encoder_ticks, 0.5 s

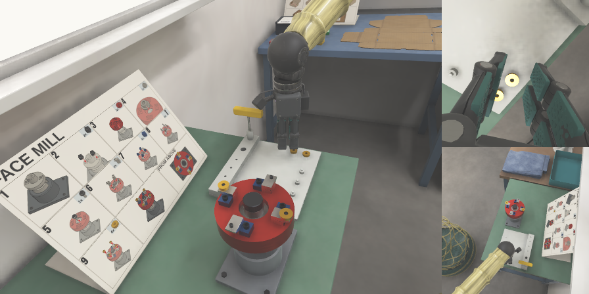R joints 115 41 54 107 -77 -67 49, 720 -185 56, 0 0 -100, 16 -99 0, 32. Torso joints 570. Base. Camera 658 434 522, 30 -73 -61, -95 -28 -14
3354,2515,2659,3270,1173,1287,2600,32,570,0,0,2048

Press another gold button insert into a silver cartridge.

3345,2514,2657,3271,1162,1295,2605,32,571,0,0,2048
